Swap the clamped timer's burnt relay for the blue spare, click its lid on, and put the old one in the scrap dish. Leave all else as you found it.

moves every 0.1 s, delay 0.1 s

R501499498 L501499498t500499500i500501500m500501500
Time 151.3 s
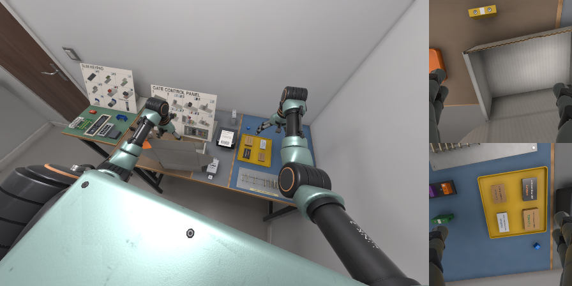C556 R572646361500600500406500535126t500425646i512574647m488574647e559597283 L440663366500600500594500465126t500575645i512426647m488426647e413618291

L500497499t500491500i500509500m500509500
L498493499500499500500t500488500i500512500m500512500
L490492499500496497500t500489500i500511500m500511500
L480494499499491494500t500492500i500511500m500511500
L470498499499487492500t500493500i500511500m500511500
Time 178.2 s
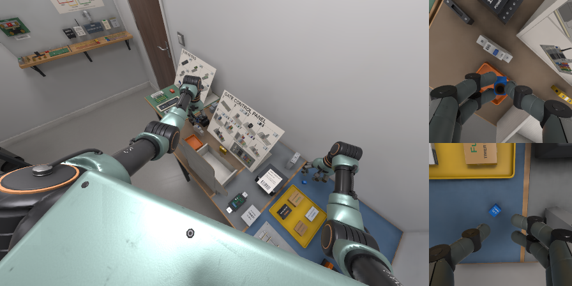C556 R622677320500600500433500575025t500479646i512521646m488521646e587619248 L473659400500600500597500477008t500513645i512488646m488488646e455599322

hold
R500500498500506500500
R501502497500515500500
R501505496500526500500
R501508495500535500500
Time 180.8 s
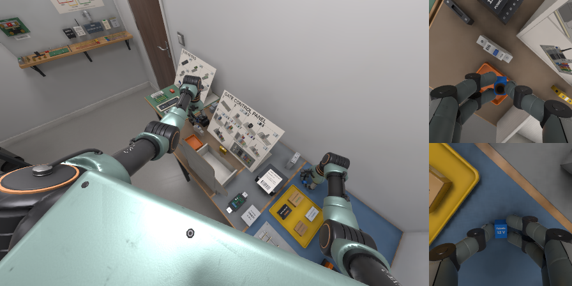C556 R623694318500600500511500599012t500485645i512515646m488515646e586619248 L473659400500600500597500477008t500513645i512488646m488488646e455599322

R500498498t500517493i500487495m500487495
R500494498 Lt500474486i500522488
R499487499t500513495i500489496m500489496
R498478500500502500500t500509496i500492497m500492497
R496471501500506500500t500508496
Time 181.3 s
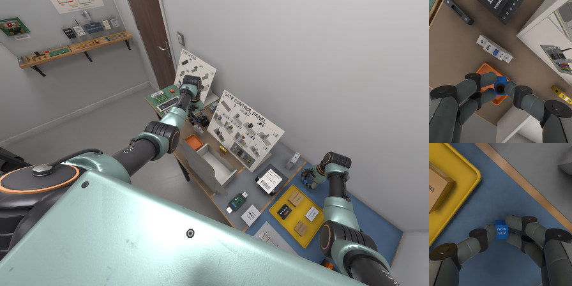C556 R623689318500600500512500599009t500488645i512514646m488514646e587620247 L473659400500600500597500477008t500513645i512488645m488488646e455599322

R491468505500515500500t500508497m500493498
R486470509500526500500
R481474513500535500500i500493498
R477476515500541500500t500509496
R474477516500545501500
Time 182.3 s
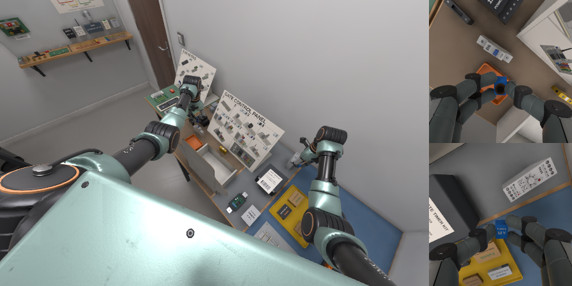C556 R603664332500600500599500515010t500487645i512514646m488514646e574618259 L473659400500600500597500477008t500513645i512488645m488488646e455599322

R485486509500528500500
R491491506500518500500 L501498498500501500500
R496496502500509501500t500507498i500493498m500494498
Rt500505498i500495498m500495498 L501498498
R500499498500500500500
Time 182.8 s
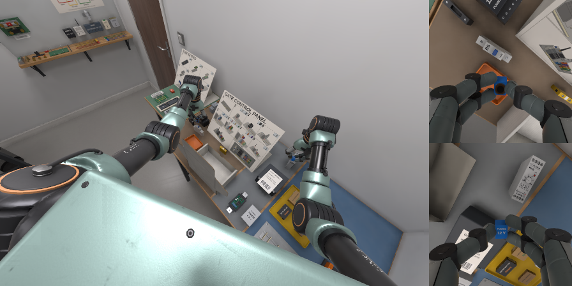C556 R597659336500600500597500477010t500487645i512514646m488514646e571616262 L474658400500600500597500476008t500513645i512488645m488488646e455599322

Ri500496498m500496498
Rt500505498m500496499
Rt500506498
Rt500507497i500495498m500495498
Ri500494498m500494498 B499502498
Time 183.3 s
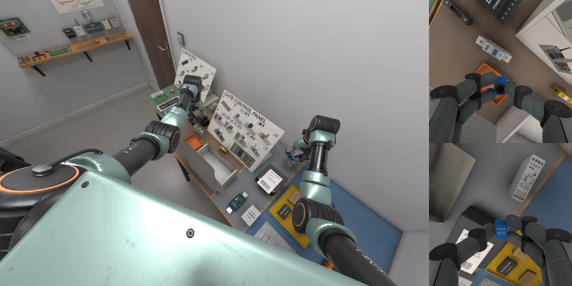C556 R597658336500600500597500477010t500486645i512514646m488514646e571616262 L474658400500600500597500476008t500513645i512488645m488488646e455599322

B496507494
B493515487
R498497498 B489524480
B486533473
B483539467
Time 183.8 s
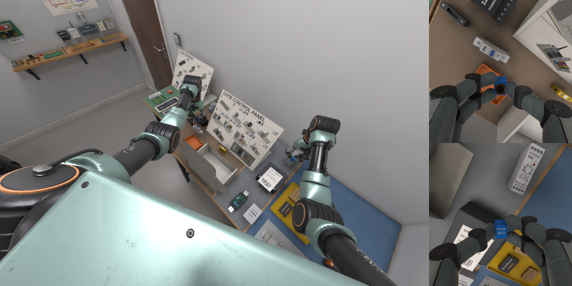C556 R596659336499600500597501477010t500487645i512514646m488514646e567616261 L473658400499600500597500476008t500513645i512488645m488488646e452599322

B480546461
B478550458
B476555453
B475558450
B474561448
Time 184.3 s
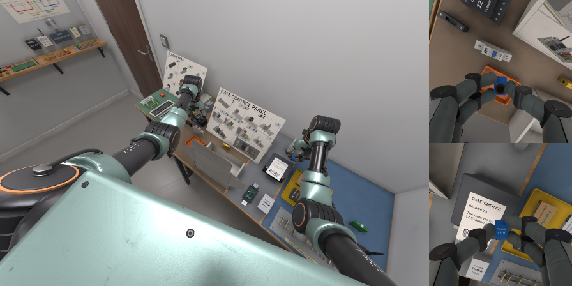C556 R597658336500600500597500477010t500487645i512514646m488514646e570616263 L474658400500600500597500476008t500513645i512488645m488488646e455599323

B473563447
B473563447
B474562447
B474562447
B476557451
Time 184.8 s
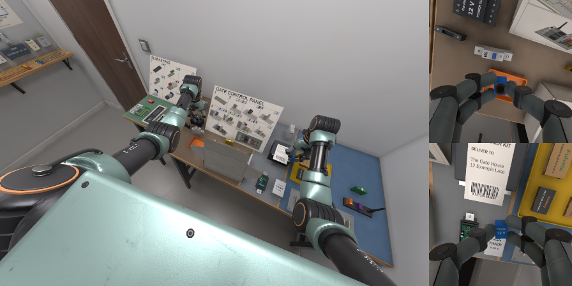C556 R597658337500600500597500477010t500487645i512514646m488514646e569616261 L474658401500600500597500476008t500513645i512488645m488488646e454599323

B477554454
B479549458
B481543464
B483536469
B487528476
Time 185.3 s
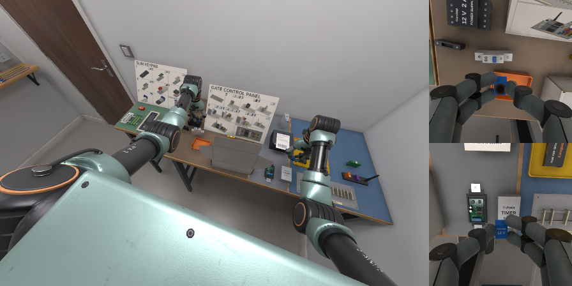C556 R597658336500600500597500477010t500487645i512514646m488514646e570616262 L474658401500600500597500476008t500513645i512488645m488488646e456599323

B491521482
B494514488
hold
hold
hold
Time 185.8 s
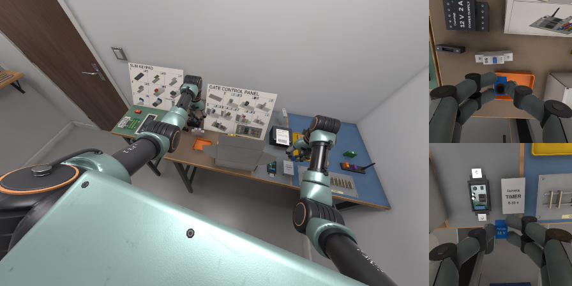C556 R598658336500600500597500477010t500487645i512514646m488514646e572616262 L475658400500600500597500476008t500513645i512488645m488488646e457599322

hold
hold
hold
hold
hold
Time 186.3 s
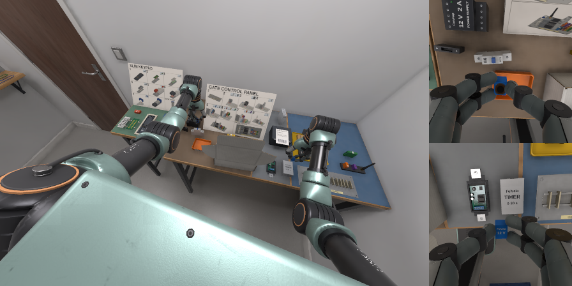C556 R597658336500600500597500477010t500487645i512514646m488514646e571616262 L474658400500600500597500476008t500513645i512488645m488488646e455599322

hold
hold
R495499502
R488500505500499500500
R481504509500498500500
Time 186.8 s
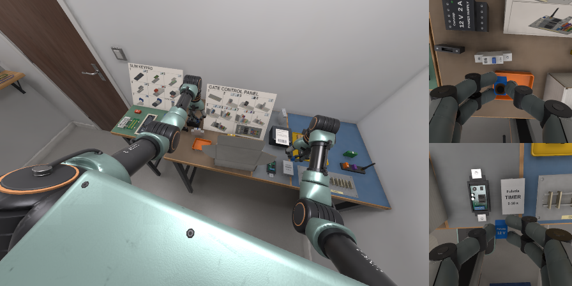C556 R595659337500600500597500477010t500487645i512514646m488514646e569616263 L474658400500600500597500476008t500513645i512488645m488488646e455599322

R477512511500497500500
R481525509
R488536505500498500500
R494542502t500508497i500493498m500493497
R498542499t500509497m500492497
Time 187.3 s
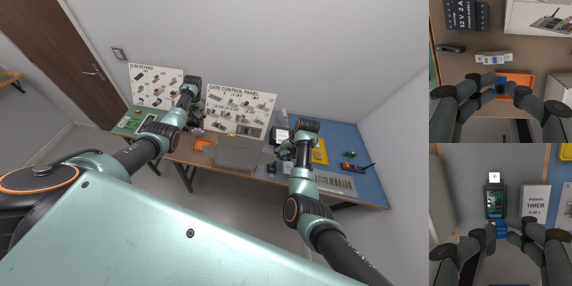C556 R587671342500600499598500481010t500487645i512514646m488514646e564615266 L474658400500600500597500476008t500513645i512488645m488488646e456599322

R501531498t500510496i500492497m500491496
R501518498i500491497
R500508499i500492497m500492497
Rt500506498i500495498m500495498
hold
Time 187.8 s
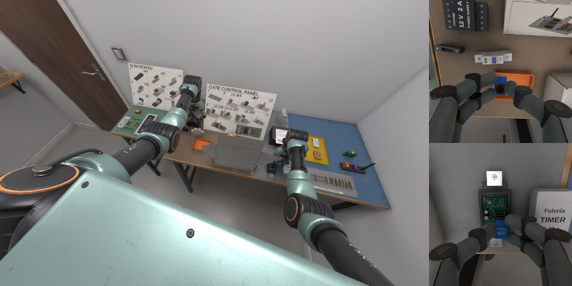C556 R586684342500600499598500481010t500487645i512514646m488513646e565615266 L474658400500600500597500476008t500513645i512488645m488488646e455599322

hold
R500503498501499500500
R500508498500498500500
R500510498500498500500
R500510499500498500500t500506498i500496499m500496499
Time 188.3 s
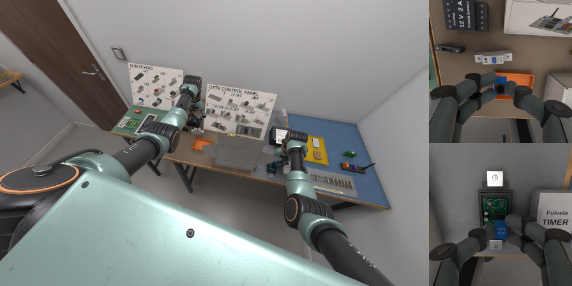C556 R586687342500600500599500483010t500486645i512514646m488513646e565614266 L474658400500600500597500476008t500513645i512488645m488488646e455599322

R500508498
R500505499
R500504499
R500502499t500505498
R500501498
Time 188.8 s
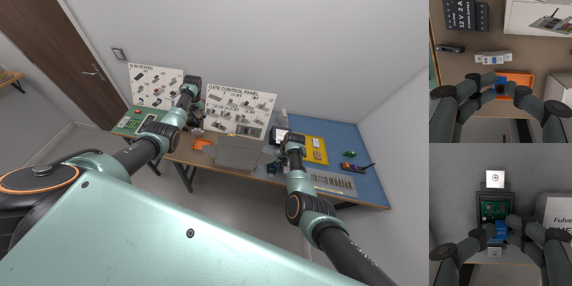C556 R586691342499600499599500485010t500487645i512514646m488513646e566613268 L474658400500600500597500476008t500513645i512488645m488488646e456599322

Ri500497499
hold
Ri500496498
Rt500508497i500493498m500493498
Rt500518491i500486494m500486494
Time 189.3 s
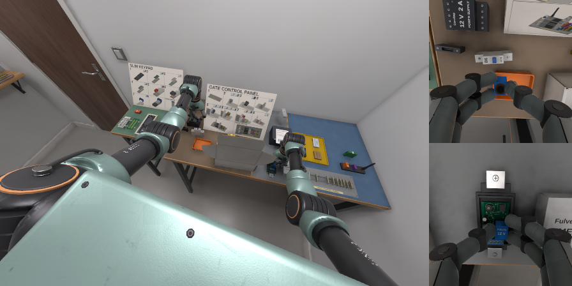C556 R586691342500600499599500485010t500487645i512513646m488513646e566613268 L474658400500600500597500476008t500513645i512488645m488488646e456599322

Rt500526485i500480490m500479490
R500502498i500481491m500480491
R501505498t500525486i500485493m500479490
R501507498t500527484i500486494m500476488
R501509497
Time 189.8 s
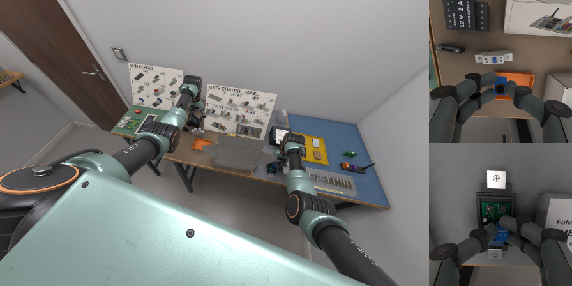C556 R587692343500600500599500485004t500489644i512507643m488513646e567613269 L474658400500600500597500476008t500513645i512488645m488488646e456599323

R502510497i500487494
R502509497t500527484i500485492m500477490
R502505497 Li500522489m500525487
R502501497
R502498497
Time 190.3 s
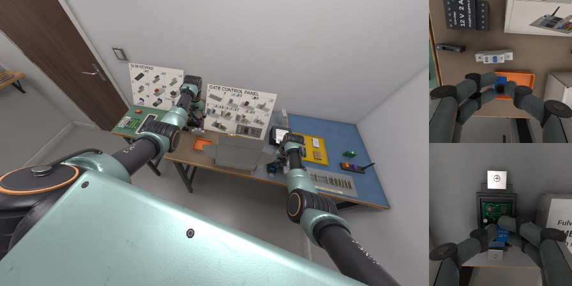C556 R587692343500600499599500485003t500489643i512506643m488513645e567613269 L474658401500600500597500476008t500513645i512488645m488488646e456598323

R502495497
R502495497
hold
hold
R502495498
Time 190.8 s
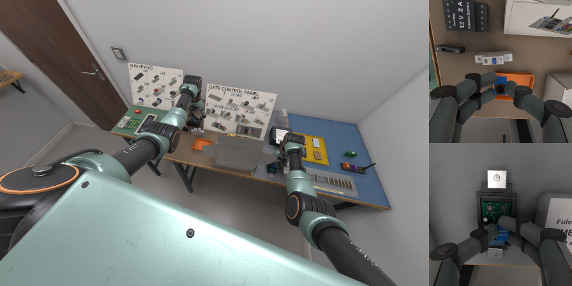C556 R586691342499600499599501485003t500490643i512506643m488514646e566614267 L474658400500600500597500476008t500513645i512488645m488488646e455599322

R502494498
hold
Rt500523487i500487493m500477489
Rt500517491i500491496m500481491
Rt500517492i500492496m500481492
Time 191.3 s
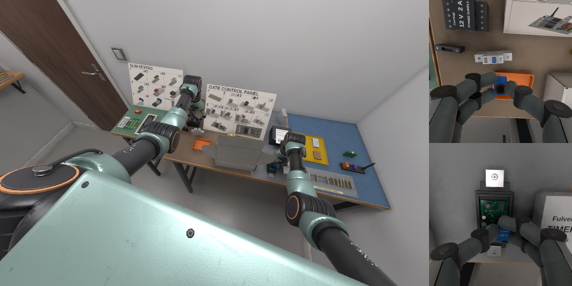C556 R586690342500600499599500485002t500491643i512506643m488514646e566614267 L474658400500600500597500476008t500513645i512488645m488488646e455599322

hold
hold
R499496498
R499493498
R500491498
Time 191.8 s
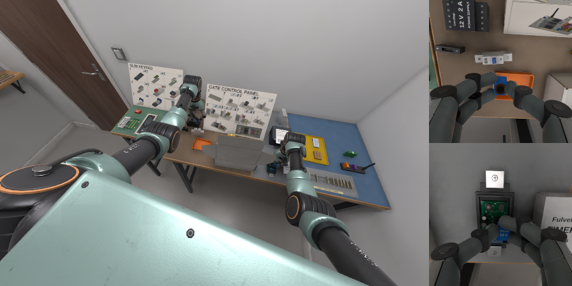C556 R586689342500600499599500485003t500490644i512506643m488514646e565614267 L474658400500600500597500476008t500513645i512488645m488488646e455599322

R500492498
R500495499
hold
R500498499
hold
hold
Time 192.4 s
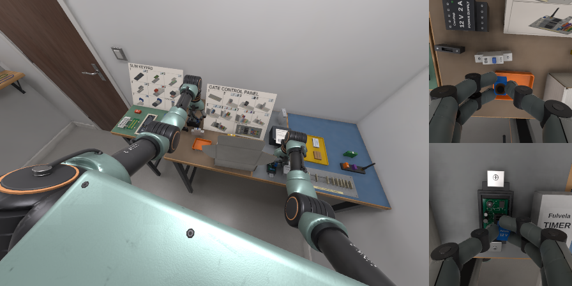C556 R586687342500600499599500485003t500490644i512507643m488514646e565614266 L474658400500600500597500476008t500513645i512488645m488488646e455599322

hold
R502494498
R505489497
R516487495500499500500
R528488492
R535495491500499500500
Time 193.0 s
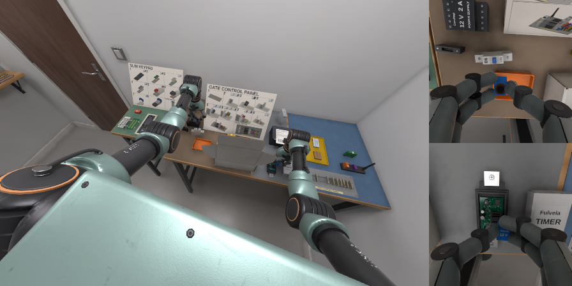C556 R592683341500600499599500485003t500490644i512507643m488514646e569615265 L474658400500600500597500476008t500513645i512488645m488488646e456599322

R534503492500499501500
R524508494
R513510496501499500500t500513494i500493497m500485494
R504507497t500504498i500498499m500495498
R500503498t500499500i500501500m500501500
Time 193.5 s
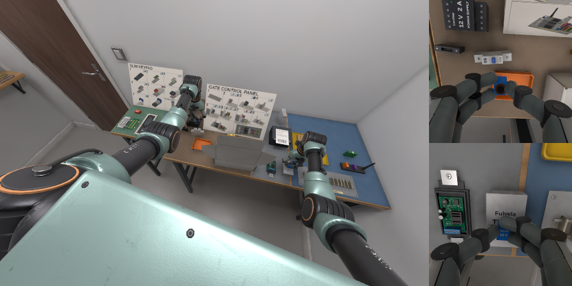C556 R604686339499600500599501487003t500490644i512507644m488514646e576613265 L474658400500600500597500476008t500513645i512488645m488488646e455599322

Rt500498500i500502500m500502500
Rt500497500i500503500m500503500
R500500498t500496500i500504500m500504500
Rt500491501i500512502m500507500
R500499499t500491501i500511502m500505500
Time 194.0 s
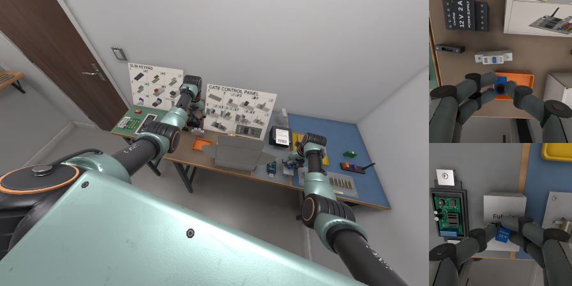C556 R604687338499600500599501487012t500485644i512511644m488519647e576613265 L474658400500600500597500476008t500513645i512488645m488488646e455599322

R500498499t500493501i500509502
R500494499
R499490498t500498500i500503501
R499488498
R500488498
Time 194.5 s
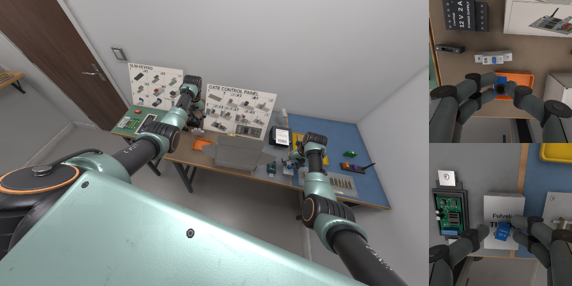C556 R604684338499600500599501487028t500477645i512522646m488523647e576613264 L474658400500600500597500476008t500513645i512488645m488488646e455599322

R500492499
hold
R499498499
hold
R500498498500501500500t500502500i500499500m500498500
R500496497500506500500t500504499i500497499m500496499
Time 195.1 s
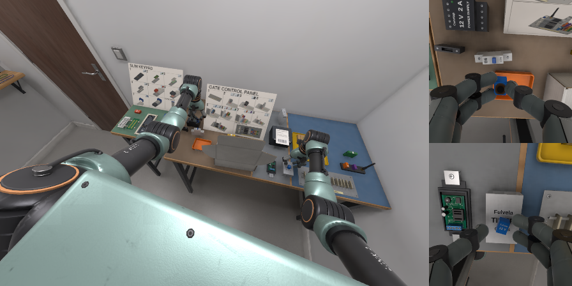C556 R604682338499600500599501487028t500477645i512522646m488523647e576614264 L474658400500600500597500476008t500513645i512488645m488488646e455599322

R501494497500513500500t500502500i500499500m500498500
R501495496500519499500t500505499i500495499m500495499
R501498495500522499500t500499501i500500501m500500501
R500503496500517500500
R500506498500508500500
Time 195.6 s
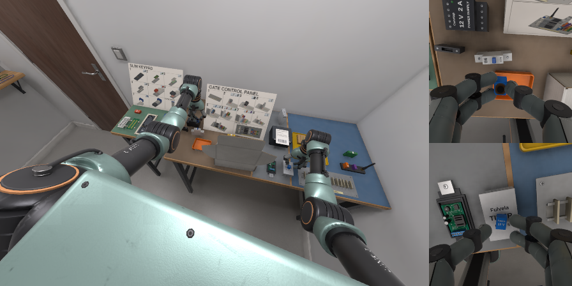C556 R605680337500600500591500458022t500480645i512519646m488519647e576615263 L474658400500600500597500476008t500513645i512488645m488488646e455599322

R500504499i500501500m500501500
hold
hold
R499502498500501500500
R499506498t500505500i500496500m500495500
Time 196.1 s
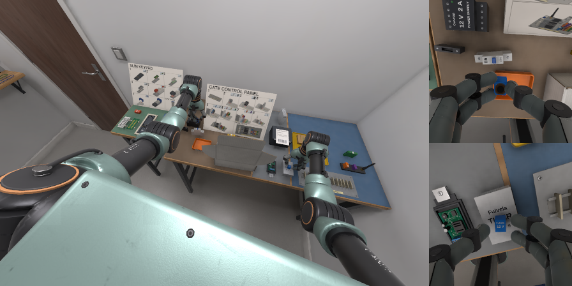C556 R605682337500600500589500455025t500478646i512520647m488520647e576615263 L474658400500600500597500476008t500513645i512488645m488488646e455599322

R500507499500501500500i500495500m500494500
R500506499t500506500i500495500m500494500
R500504498t500502500i500498500m500499500
Rt500508497i500494498m500494498
Rt500515494i500489496m500488496
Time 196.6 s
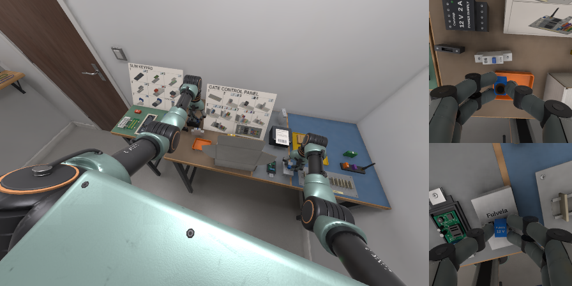C556 R605686337500600500588500453013t500485645i512515646m488515647e576614263 L474658400500600500597500476008t500513645i512488645m488488646e455599322

Rt500517492i500486495m500485494
R499498499t500515494i500488496m500487495
R499493499t500513494i500489496m500488495
R500487499t500512495i500490496m500490496
R500479498t500511496i500491497
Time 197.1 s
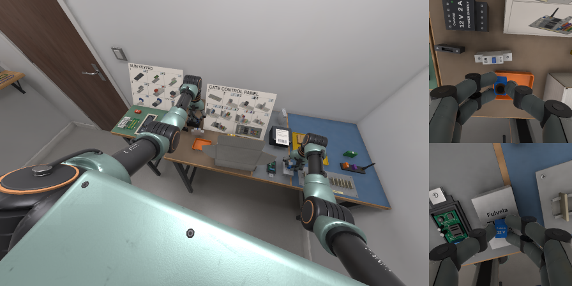C556 R605684337500600500588500453009t500487645i512514646m488513646e576614263 L474658400500600500597500476008t500513645i512488645m488488646e455599322

R500473498t500510496i500492497m500491497
R500476499t500509496m500492497
R499484499i500493497
R499491499t500508497i500494498
Rm500493498
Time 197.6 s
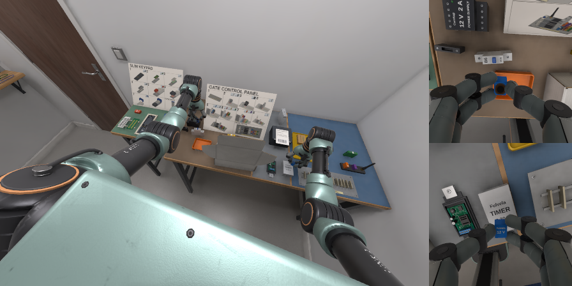C556 R605674337500600500588500453010t500486645i512514646m488513646e576615262 L474658400500600500597500476008t500513645i512488645m488488646e455599322

hold
hold
R493498501500497500500m500493497
R484499503500493500500t500507497
R471501506500488499500i500495498m500494497
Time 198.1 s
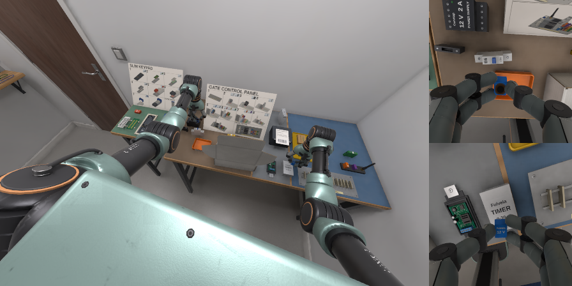C556 R602673338500600500590500456010t500486645i512514646m488513647e574615263 L474658400500600500597500476008t500513645i512488645m488488646e455599322

R462505508500484500500m500494498
R465512508500485500500i500494498
R473520506500488500500t500509497i500493498m500493498
R486521502500493500500m500492497
R496516500501497500500
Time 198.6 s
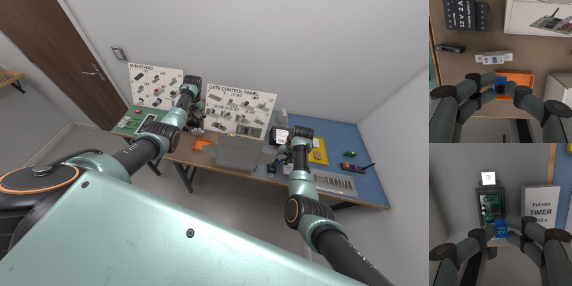C556 R587681342500600499598500480010t500486645i512514646m488513647e565615266 L474658400500600500597500476008t500513645i512488645m488488646e456599322

R500509499t500508497m500493497
Rt500507498i500494498m500494498
Rt500506498i500495498m500495498
Rt500505498i500496498
R500499498t500504498i500497499m500496499
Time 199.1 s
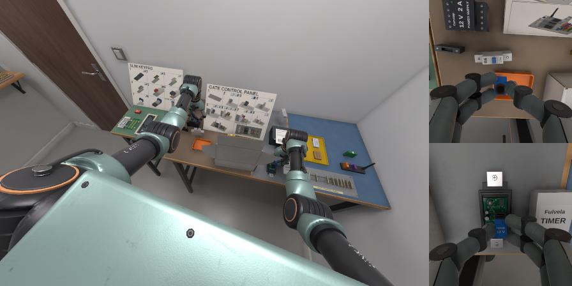C556 R586684342500600500598500481010t500486646i512514646m488513647e564615266 L474658400500600500597500476008t500513645i512488645m488488646e455599322

R500503498m500497499
R500507498500499500500
R500510498t500506498i500496498m500495498
R500510498t500507497i500495498m500494498
R500508498
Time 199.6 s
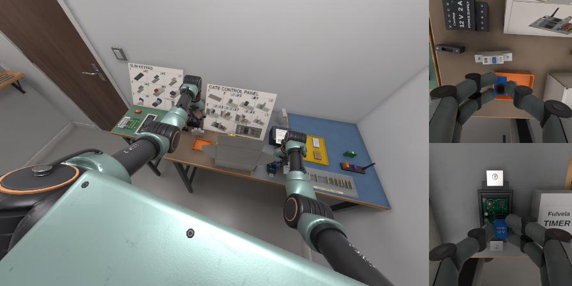C556 R586688342500600500598500481011t500486645i512514646m488513647e565615266 L474658400500600500597500476008t500513645i512488645m488488646e455599322

R500506499t500508497i500494498m500493498
R500503499t500509497i500493498m500492497
R500502498
hold
Rt500508497m500493498
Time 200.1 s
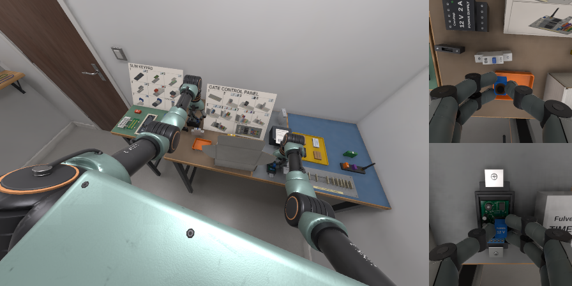C556 R586691342500600500598500481010t500486645i512514646m488513646e565614266 L474658400500600500597500476008t500513645i512488645m488488646e455599322

Rt500507497i500494498m500494498
Ri500495498
Rt500509496i500493497m500493497
Rt500518491i500486494m500485494
Rt500528484i500478490m500477489
Rt500529483i500477489m500476488 Lt500475487m500525486
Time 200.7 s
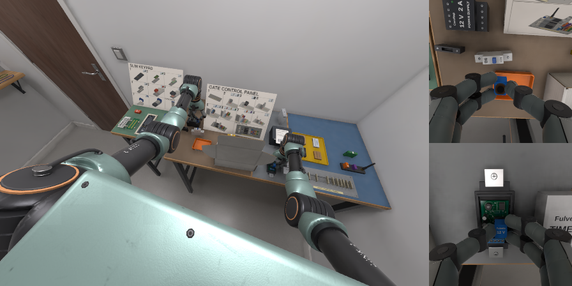C556 R586691342500600500598500481008t500487645i512513646m488513646e565614266 L474658400500600500597500476008t500513645i512488645m488488646e455599322

R500500499i500477489
R500502499m500476488
R500505498t500525486i500479491m500478490
R500508498t500528484i500477489m500476488
R500511498
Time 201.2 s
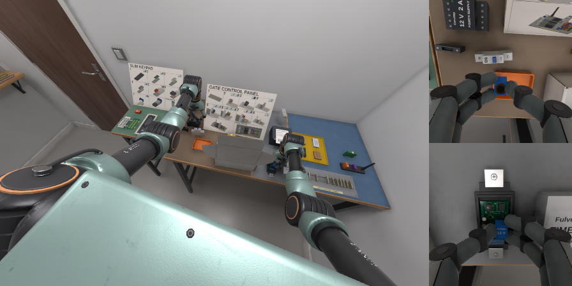C556 R587692343501600500598499481008t500488644i512513646m488512646e566614268 L474658401500600500597500476008t500513645i512488645m488488646e456599323

R500511498
Rt500528483
R500506498
R500502497
R500498498
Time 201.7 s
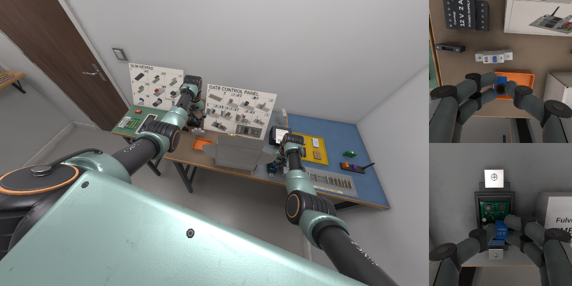C556 R587692343501600500598499481007t500488644i512513645m488512646e566613268 L474658401500600500597500476008t500513645i512488645m488488646e456598323

R500495498
R500495498
R500495498
hold
hold
Rt500522488i500482492m500482492
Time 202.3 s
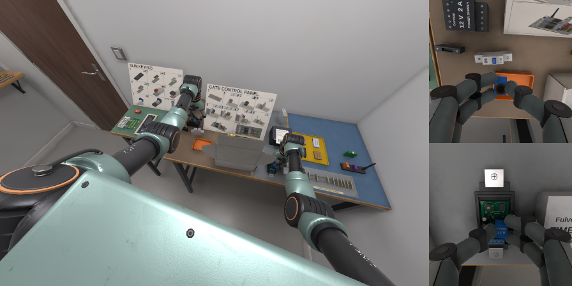C556 R586691341500600500598500481008t500488644i512513646m488513646e565614266 L474658400500600500597500476008t500513645i512488645m488488646e455599322

Rt500508497i500494498m500494498
Rt500499500i500501500m500501500
Rt500498500i500502500m500502500
Rt500498499i500503499m500503499
Rt500498499i500503499m500503499
Ri500502500
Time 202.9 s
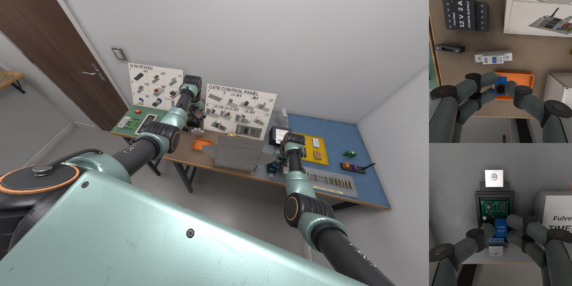C556 R586690342500600500598500481016t500484644i512517645m488516646e565614266 L474658400500600500597500476008t500513645i512488645m488488646e455599322

Rt500498500m500503500
R500498498t500494501i500505501m500506501
R500493498t500486501i500513501m500514501
R501487498t500478501i500521501m500521501
R504483497t500481500i500519500m500519500
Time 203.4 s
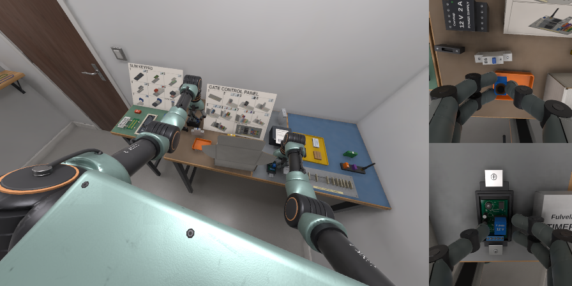C556 R586687342500600500598500481041t500471645i512528647m488529647e565615266 L474658400500600500597500476008t500513645i512488645m488488646e455599322

R509482496500501500500t500487500
R515487495
R520494494500502500500
R523498494i500501500
R524499494500501500500
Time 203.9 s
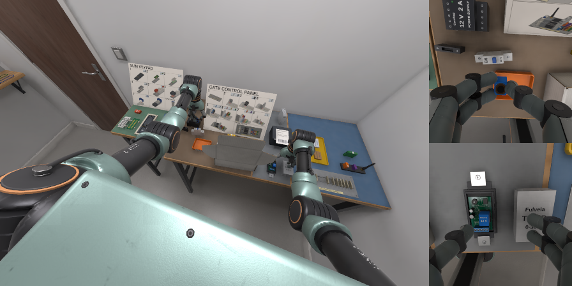C556 R596682340500600500598500479066t500458645i512540646m488541646e570615264 L474658400500600500597500476008t500513645i512488645m488488646e455599322

R522499494500501500500
R520498494500502500500
R516498495 Lt500474486m500524487
R510499496
hold
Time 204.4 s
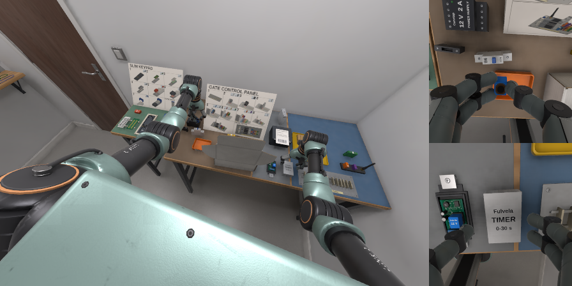C556 R605682338500600500597500477066t500458645i512541647m488541646e576614264 L474658400500600500597500476008t500513645i512488645m488488646e455599322

hold
hold
R500504499
R500510498
R500518498
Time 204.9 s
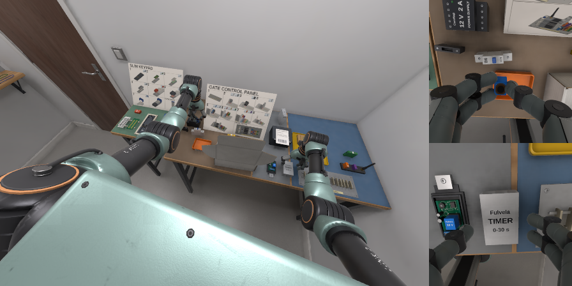C556 R605686338500600500597500477066t500458645i512541647m488541646e576614264 L474658400500600500597500476008t500513645i512488645m488488646e455599322

R499524498t500504500i500496500m500496500
R499520498t500512500i500488500m500488500
R499513498t500512500i500488500m500488500
R500506498t500504500i500497500m500497500
Rt500514497i500490498m500490498
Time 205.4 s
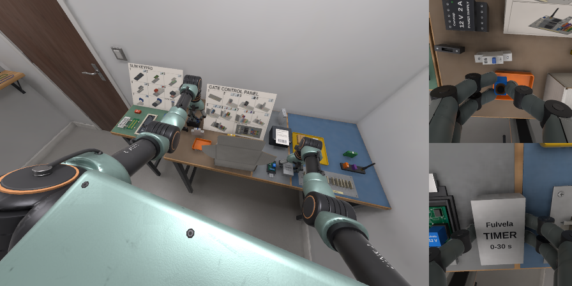C556 R605694338500600500597500477051t500465646i512533647m488534647e577612267 L474658400500600500597500476008t500513645i512488645m488488646e456599322

Rt500526491i500480495m500481495
Rt500533488i500474493m500475493
R500499498
R500494498t500533488i500473492m500473493
R499487498
